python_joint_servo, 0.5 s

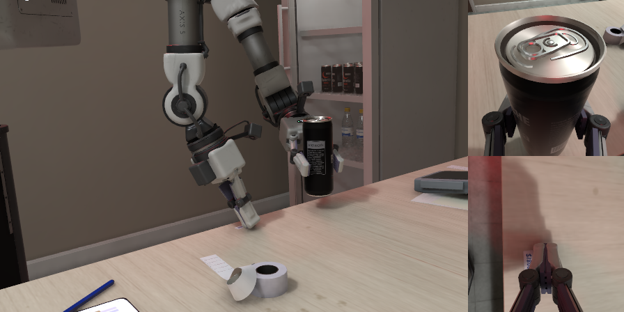R joints 99 -12 102 1 28 -40, 549 -165 18, 42 5 -91, 72 -64 29, 0. L joints 85 -14 61 117 -53 23, 667 -72 85, 38 -84 -38, -91 -41 0, 50. Torso joints 773. Camera 706 -997 311, -20 96 -21, 98 19 -6
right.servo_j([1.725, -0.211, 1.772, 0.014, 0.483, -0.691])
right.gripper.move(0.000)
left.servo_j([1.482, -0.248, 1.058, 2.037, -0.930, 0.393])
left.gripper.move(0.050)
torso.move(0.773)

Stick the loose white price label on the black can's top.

right.servo_j([1.694, -0.229, 1.756, 0.027, 0.488, -0.684])
left.servo_j([1.482, -0.246, 1.054, 2.034, -0.929, 0.399])
left.gripper.move(0.042)
torso.move(0.772)
